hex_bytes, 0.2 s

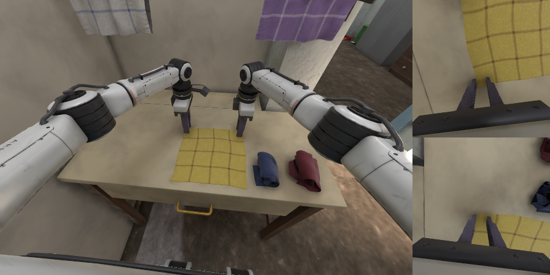R 145 488 467, 1 100 0, -11 0 -99, 31. L -84 488 487, 0 100 -1, -11 -1 -99, 28. Base. Head 6 49. Camera 1286, 0 75 66, 100 0 0

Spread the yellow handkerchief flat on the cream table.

803800815800800800C2B7FD800818800800800C88800800800800800
